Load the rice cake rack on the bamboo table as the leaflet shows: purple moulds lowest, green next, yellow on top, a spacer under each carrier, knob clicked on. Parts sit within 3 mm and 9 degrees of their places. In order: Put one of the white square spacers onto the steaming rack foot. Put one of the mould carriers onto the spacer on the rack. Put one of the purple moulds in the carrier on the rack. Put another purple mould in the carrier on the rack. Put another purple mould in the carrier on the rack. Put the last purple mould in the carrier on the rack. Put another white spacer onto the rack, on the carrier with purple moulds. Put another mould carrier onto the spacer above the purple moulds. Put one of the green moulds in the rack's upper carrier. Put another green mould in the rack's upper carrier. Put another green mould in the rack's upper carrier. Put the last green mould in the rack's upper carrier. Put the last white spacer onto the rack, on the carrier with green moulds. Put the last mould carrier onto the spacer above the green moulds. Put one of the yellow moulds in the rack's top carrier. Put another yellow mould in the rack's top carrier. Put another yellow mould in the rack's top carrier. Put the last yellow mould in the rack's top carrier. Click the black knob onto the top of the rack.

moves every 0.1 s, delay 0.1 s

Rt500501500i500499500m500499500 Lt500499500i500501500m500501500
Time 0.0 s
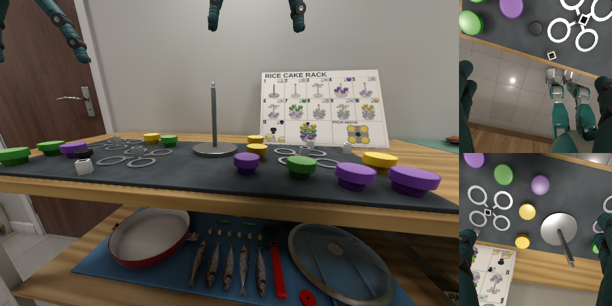C518 R514468332500600500401500489126t500425646i512574647m488574647e578423296 L419480330501600500599499511126t500575645i512426647m488426647e387435263

R502502503504498502500t500503501i500498501m500498501 L500499500501500500500t500497501i500503501m500503501
R506504508510494505500t500511504i500491503m500491503 L501498499503501500500t500489504i500509503m500509503
R511506515519488508500t500504501i500497501m500497501 L502496498505502499500t500496501i500503501m500503501
R513508523527483511500t500510503i500492502m500492502 L502494497506502499500t500490503i500508502m500508502
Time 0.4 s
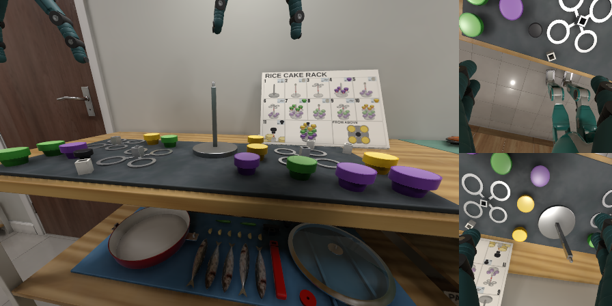C518 R516469335495599510402497483121t500431648i512569648m488569648e582423295 L419479330501600504599499510121t500569648i512431648m488431648e387435262

R513507526533479512500t500517503i500487503m500487503e553515482 L502493497508503499500t500501499i500499499m500499499
R511505526538477511500t500498499i500501499m500501499e554518478 L502492497509503499500t500493501i500505501m500505501
R509503521539475507500t500502500i500498500m500498500e550522477 L502492497509503499500t500503498i500498499m500498499
R508501516540472504500t500487495i500510496m500510496e546524475 L502492497509503499500t500506497i500496498m500496498
